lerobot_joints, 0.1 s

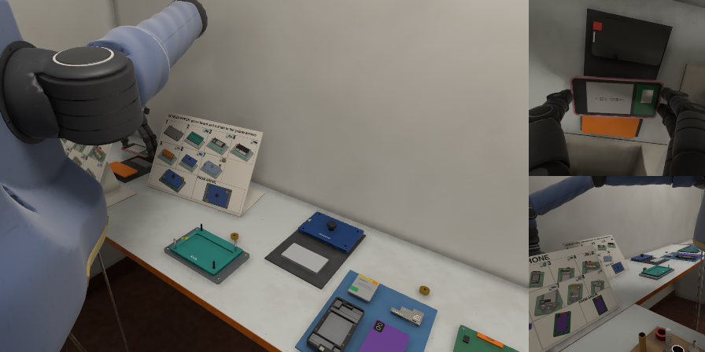R joints 101 10 -124 73 -63 19 -84, 905 -31 81, -1 -2 -100, -53 -85 2, 144, tips 0 -84 178, 15 82 179, -15 82 179. Torso joints 730. Base. Camera -495 -478 695, 88 -6 -47, -5 -100 4
{"j1.pos": 100.6, "j2.pos": 10.4, "j3.pos": -123.9, "j4.pos": 73.5, "j5.pos": -62.8, "j6.pos": 18.5, "j7.pos": -83.9, "grip.pos": 95, "thumb_x.pos": 0.0, "thumb_y.pos": -84.4, "thumb_z.pos": 177.5, "index_x.pos": 15.2, "index_y.pos": 82.4, "index_z.pos": 178.6, "middle_x.pos": -15.2, "middle_y.pos": 82.4, "middle_z.pos": 178.6, "t1.pos": 729.7, "forward.pos": 0.0, "left.pos": 0.0, "turn_left.pos": 0.0}

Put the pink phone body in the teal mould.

{"j1.pos": 103.7, "j2.pos": 10.7, "j3.pos": -122.7, "j4.pos": 77.9, "j5.pos": -64.1, "j6.pos": 19.0, "j7.pos": -80.6, "grip.pos": 85, "thumb_x.pos": 0.0, "thumb_y.pos": -63.6, "thumb_z.pos": 182.0, "index_x.pos": 15.2, "index_y.pos": 66.8, "index_z.pos": 182.2, "middle_x.pos": -15.2, "middle_y.pos": 66.8, "middle_z.pos": 182.2, "t1.pos": 729.8, "forward.pos": 0.0, "left.pos": 0.0, "turn_left.pos": 0.0}
